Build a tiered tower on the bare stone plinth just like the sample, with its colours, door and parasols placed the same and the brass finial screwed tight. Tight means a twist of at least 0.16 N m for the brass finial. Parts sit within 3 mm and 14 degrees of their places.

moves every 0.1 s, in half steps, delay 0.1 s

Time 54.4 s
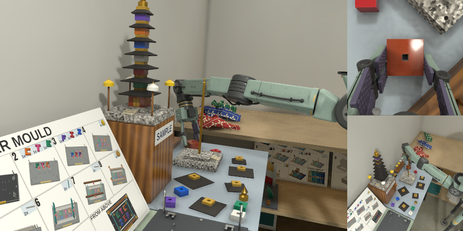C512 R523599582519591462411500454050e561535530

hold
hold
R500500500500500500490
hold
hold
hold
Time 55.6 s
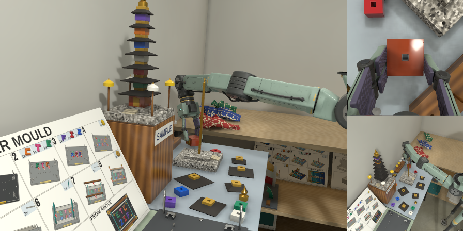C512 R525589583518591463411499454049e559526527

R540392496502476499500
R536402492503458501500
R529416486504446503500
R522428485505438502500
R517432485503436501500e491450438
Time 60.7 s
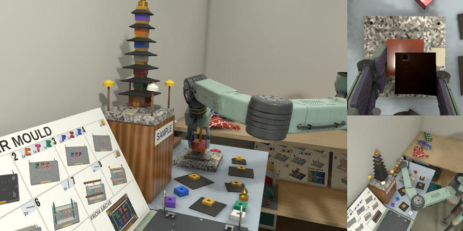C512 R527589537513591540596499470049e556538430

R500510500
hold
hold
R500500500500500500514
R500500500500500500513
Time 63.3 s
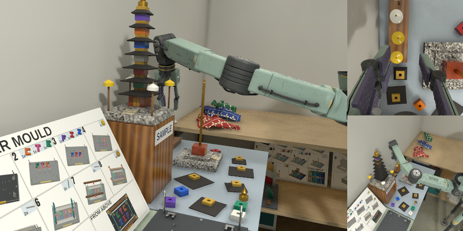C512 R496562565509596526596499471043e545520480

R499560525
R501534511
hold
hold
hold
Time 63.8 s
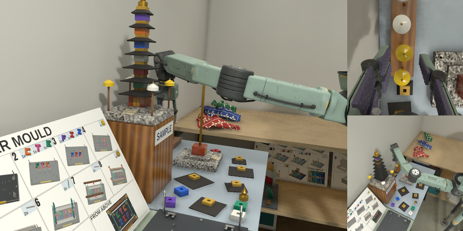C512 R496572570508597525596500471043e544523482

R499514503502500504500
R499528507503498505500
R500538509503498505500
R501536511502500504494
R502528508
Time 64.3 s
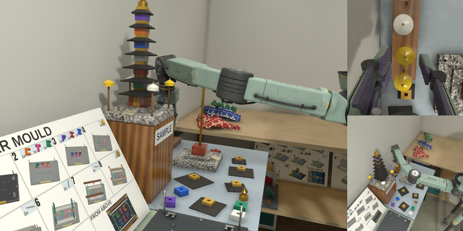C512 R496578571504596526596503472042e544526481

R502516504
R501508502
hold
hold
R500500500500500500486
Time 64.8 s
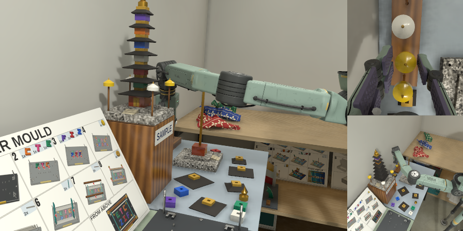C512 R496581572504596527596504471037e544527481

hold
hold
hold
hold
R500500500500500500493
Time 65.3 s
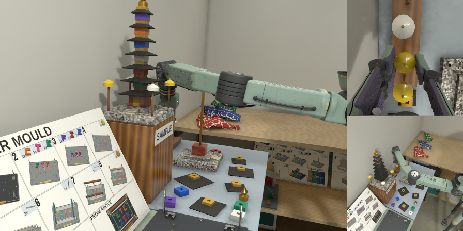C512 R496581572504596527596504471028e544527481

hold
hold
R500492500
R502482499
R502468499
R501460497
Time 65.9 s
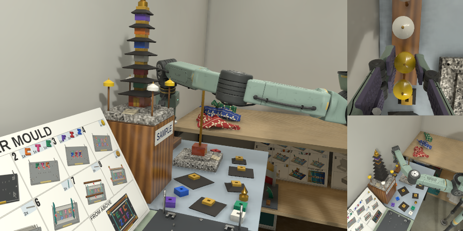C512 R496578572504596527596504471028e544526481

R504458494
R513462485
R536472468499500498500
R560482450496500497500
R580502449497502495500
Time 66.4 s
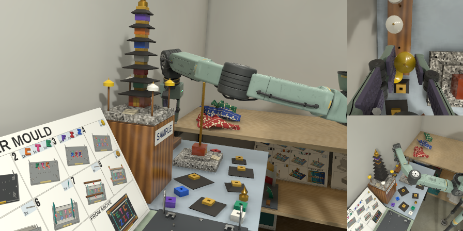C512 R503569566504597526596504472028e545520471

R586518457497502493500e507504430
R565530474e503518454
R535532490e500518480
R515522499e499510494
hold
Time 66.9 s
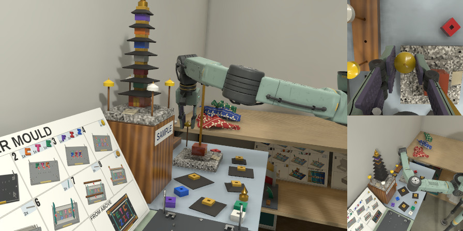C512 R517575560507597524596500471028e546522461

hold
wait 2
R497504499
R497506499
R498510501
R498510501
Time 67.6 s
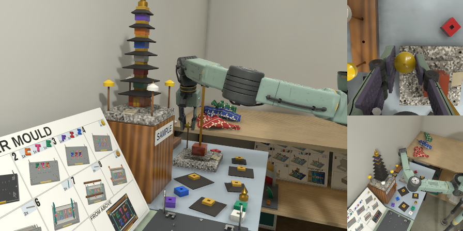C512 R517576560507597524596500471028e546523461

R500510500
R500510500
R500510500
R500508500
R500508500
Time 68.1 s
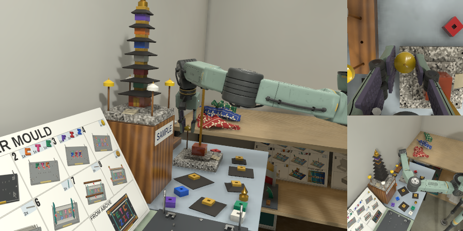C512 R517579560507597524596500471028e545524461

R500510500
R500510500
R500510500
hold
hold
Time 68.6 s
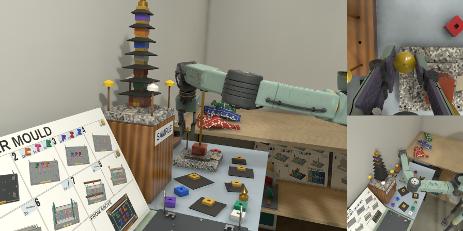C512 R517581560507597524596500471028e545525461

hold
R500500500500500500514
hold
hold
hold
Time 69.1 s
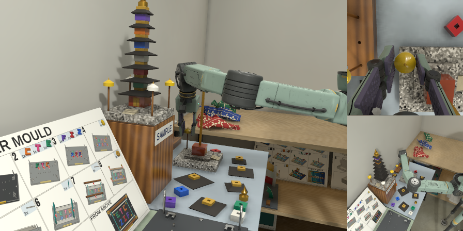C512 R517581560507597524596500471039e545525461

hold
hold
hold
hold
hold
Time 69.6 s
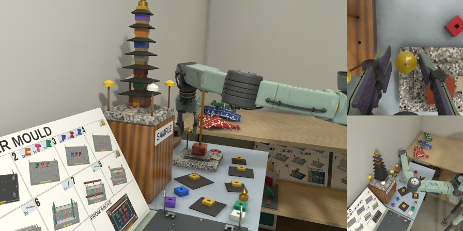C512 R517581560507597524596500471042e545525461

R500480500
R501456506
R501434535504500498500
R499428569507500497500
R482444597519500493500
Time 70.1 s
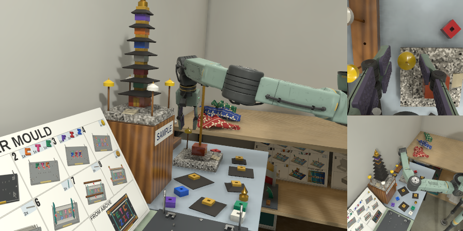C512 R517571564508596526596500471042e545520467

R461472605530500493500
R439506595533500491500
R429530580527500492500
R444544555518498496500
R470540534
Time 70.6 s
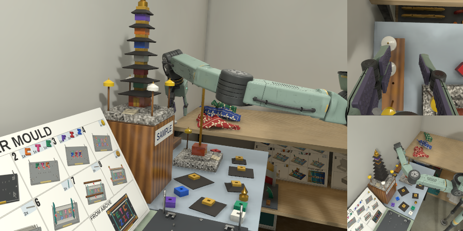C512 R504569588516587546595499470042e544530486

R487524515
R495510504
hold
hold
R500512504
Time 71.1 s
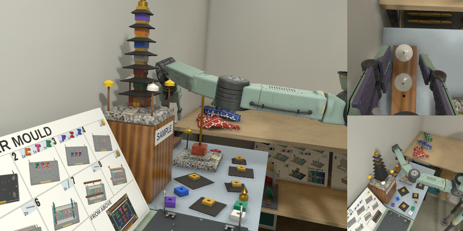C512 R502573591515586548596500471042e544532488

R501524511501500497500
R503532516503500496500
R503530516501500497494
R504522514
R502514508
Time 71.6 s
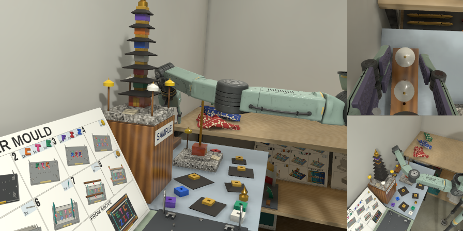C512 R502580594516586549596498471039e544535491

R499508503
hold
hold
R501498502500500500486
hold
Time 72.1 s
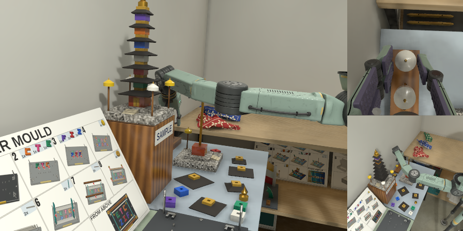C512 R502581595516586549596499471036e544536491

R500500500
hold
hold
R500500500500500500492
hold
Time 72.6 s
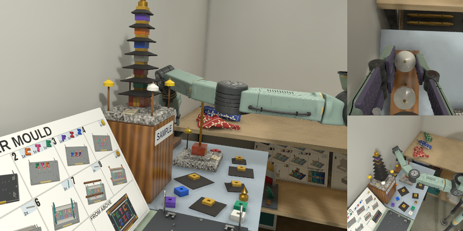C512 R502581595516586549596499471028e544536491

hold
R500492500
R500482500500500500504
R500468500
R502460499
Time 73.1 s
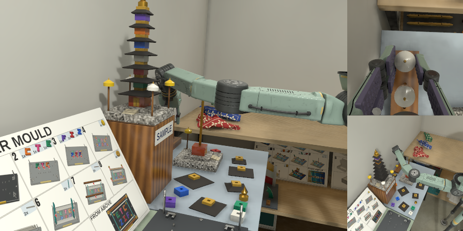C512 R502577595516586549596499471028e544534491

R507458497
R516456492
R539444479
R560434467500504500500
R563436459498524501500
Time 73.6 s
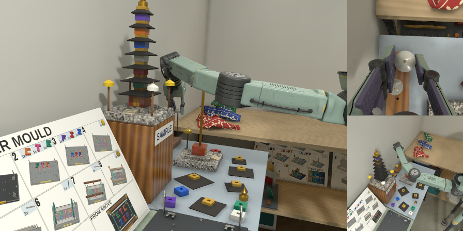C512 R510564591516586549596499471028e544527483

R553448457494544501500
R537468465492560502500
R527478472493566503500
R520482473494568505500
R518484472494570505500
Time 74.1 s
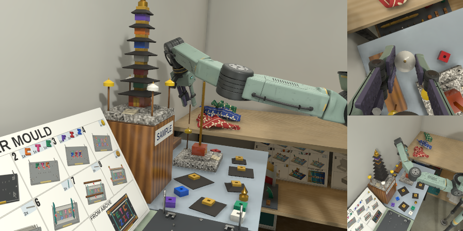C512 R519555582533589532570500428028e545522488

R515488471495570504500
R514490469497570504500
R512492465499570503500e512480539
R510494464499570503500e514468535
R506496466498568501500e520466533
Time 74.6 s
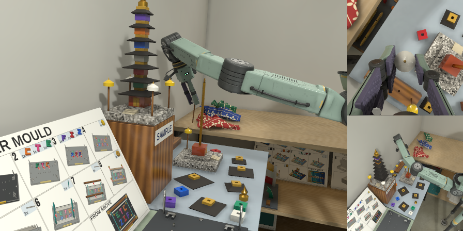C512 R523552573542590506515500401028e548518498

R505496464500570500500e517462532
R503500463500570500500e520454524
R498502463499568498500e526450523
R498504463498568496500e528448527
R496504464498568496500e525454521
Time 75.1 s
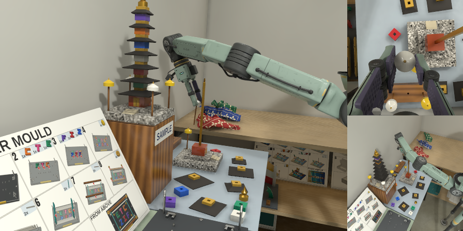C512 R523552564539590480454500411028e554506505

R495506465496570495500e525466519
R490510460496568495500e514476507
R483518446496560495500
R474528426494550496500
R462540414496528497500
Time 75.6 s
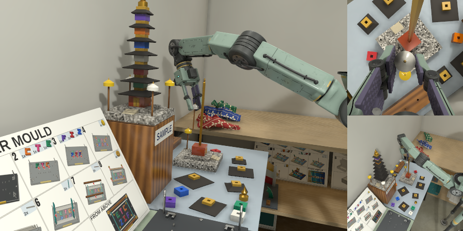C512 R520556550525587458414500449028e556499502

R450552408
R447564415
R451568428500500500500
R465560454
R480548476
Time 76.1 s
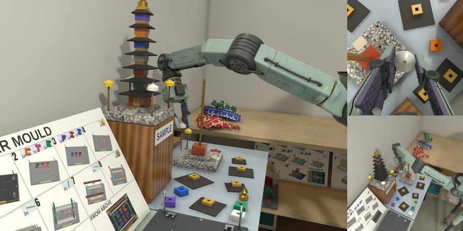C512 R508572531524587456412501453028e551504489

R492526493
hold
hold
hold
hold
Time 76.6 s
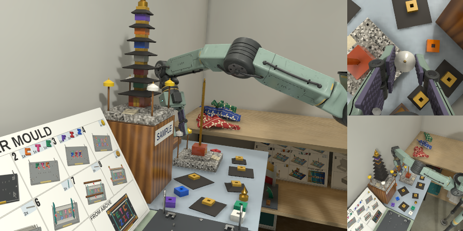C512 R507575530523587456412500453028e550506489

hold
R502502499503500501500
R502506499
R502508499
R501510502502500499500e501498502
R500510500
R500508500
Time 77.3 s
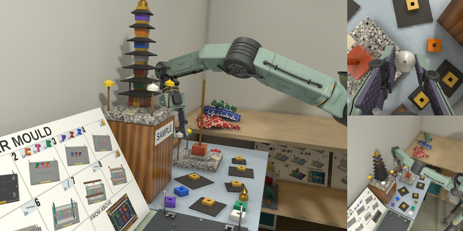C512 R507577530523588458412501453028e550505488

R500510500
R500510500
R500510500
R500510500
R500510500
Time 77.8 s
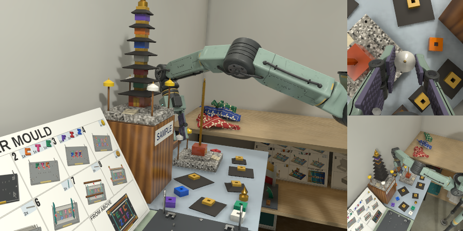C512 R507579530523588458412501453028e550506488

R500508500
hold
R500502500
hold
hold
R500500500500500500515
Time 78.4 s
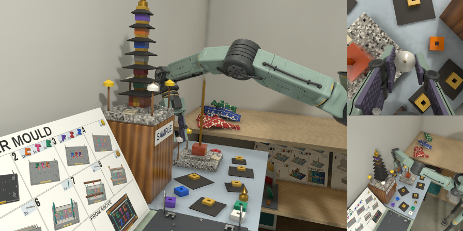C512 R507581530523588458412501453028e549507488

R500500500500500500514
hold
hold
hold
hold
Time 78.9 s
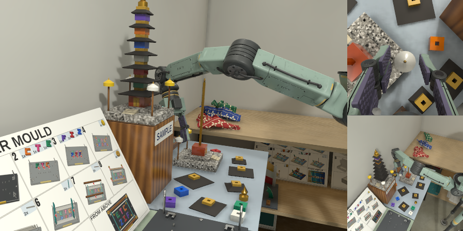C512 R507581530523588458412501453043e549507488

hold
R495484509
R486468522503500501500
R472456544514500507500
R463452562527500516500
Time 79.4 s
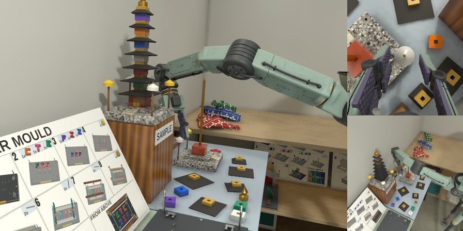C512 R505577533523589460412501453042e550507491

R459460577540500523500
R459472586549498528500e500488467
R463486590545498525500e495502476
R466496591538500520500
R477510573522500514500
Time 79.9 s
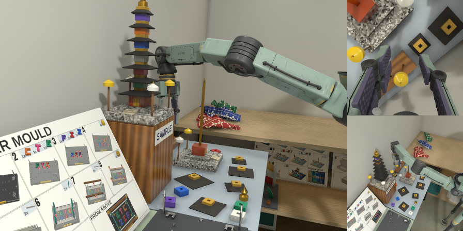C512 R495569554504600493412500453042e550506489

R487522544
R494518520
hold
hold
hold
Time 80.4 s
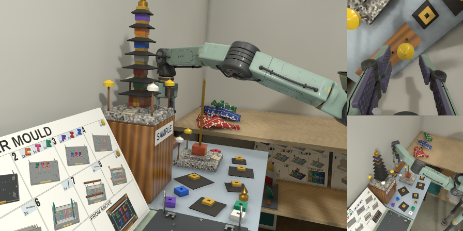C512 R492572562499600500412499453042e550508492

R499514498
R499528498499500503500
R499538498
R499536498499500503494
R499528498
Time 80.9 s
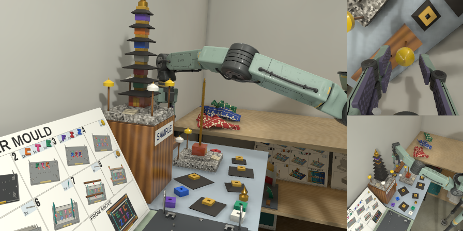C512 R492578562498600499412498453042e549510491

R500518500
R501508502
hold
hold
R500500500500500500486
hold
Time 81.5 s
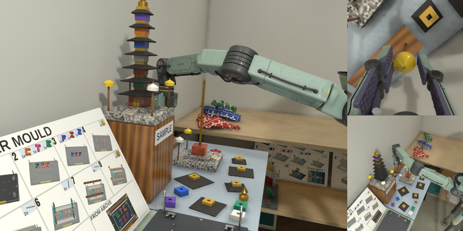C512 R492581562498600499412497453037e548511491

hold
hold
hold
hold
R500500500500500500493
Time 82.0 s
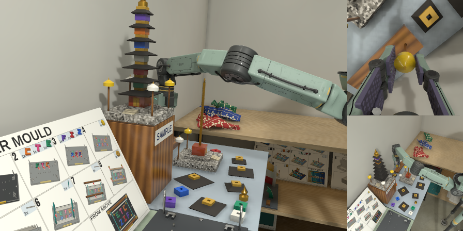C512 R492581562498600499412497453028e548511491

R500500500500500500504
hold
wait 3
R500492500
R500480500
R501466502
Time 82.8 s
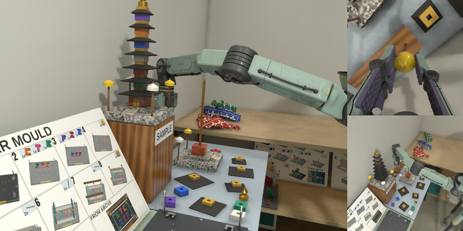C512 R492580562498600499412497453028e549510491

R500460500
R501458497
R502456490
R507442472499498498500e504480471
R514426454499492498500e500486445
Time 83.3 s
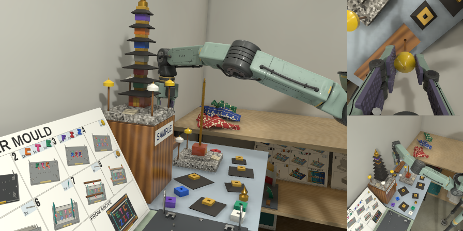C512 R492569561498600499412497453028e550505489

R524424433499482498500e497488424
R536430421498472496500e506478413
R549446415498464496500e510480405
R559460415498460496500e511492397
R572480413498458496500e517500390
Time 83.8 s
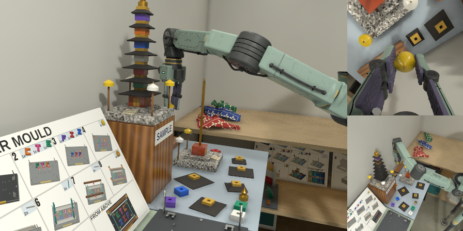C512 R502552542498600499425498434028e552501465

R580498420500460496500e519510394
R588520432500460496500e520520402
R590536442501460497500e526516410
R591556453501458497500e527516421
R589568463501462497500e516540431
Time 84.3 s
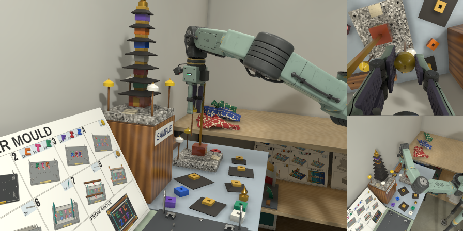C512 R523555524499600499453499412028e558504440

R577578475502470499500e508550446
R561580484502482499500
R540568492501490497500
R522548499
R506524499
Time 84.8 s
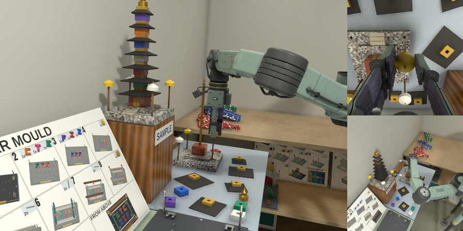C512 R538573519500600500471500404028e559513431

R503508501
hold
R500500500
hold
R500504500
R500508500499500503500
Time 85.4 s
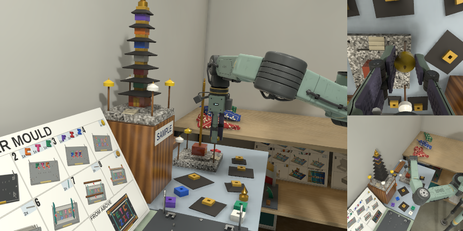C512 R539575519500600500471500404028e559513431

R500510500
R500508500
R500508500
R500510500
R500510500
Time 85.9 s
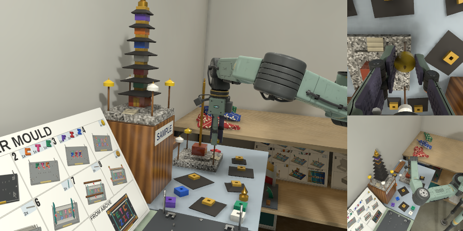C512 R539578519499600500471500404028e559514431

R500510500
R500510500
R500512500
R500510500
R500510500
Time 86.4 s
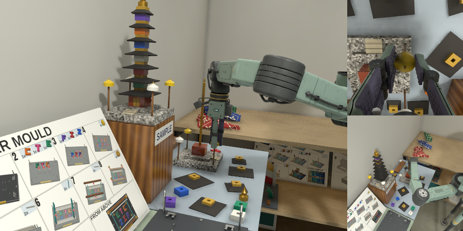C512 R539580519499600500471500404028e559515431

hold
R500500500
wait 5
R500500500500500500515
R500500500500500500514
hold
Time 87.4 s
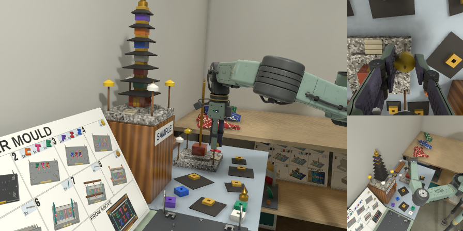C512 R539581519499600500471500404029e559515431

hold
hold
hold
hold
R496482500
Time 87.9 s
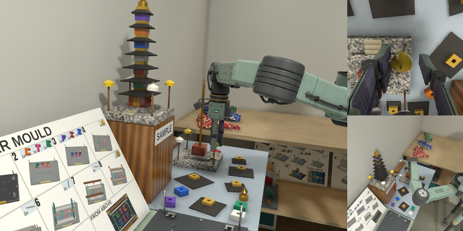C512 R539581519499600500471500404042e559515431

R486460502
R462436504499494498500
R441422510499486498500
R424422518500472496500
R416426524499458494500
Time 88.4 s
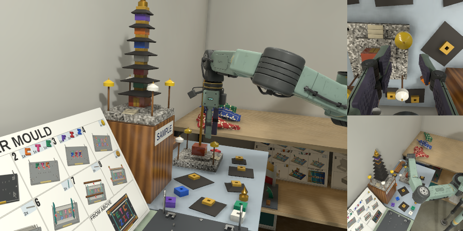C512 R530566520500600500478500403042e558509436

R417438530498446492500
R420448536498442492500
R421458544500442491500
R422464555503440492500
R428476567504438494500
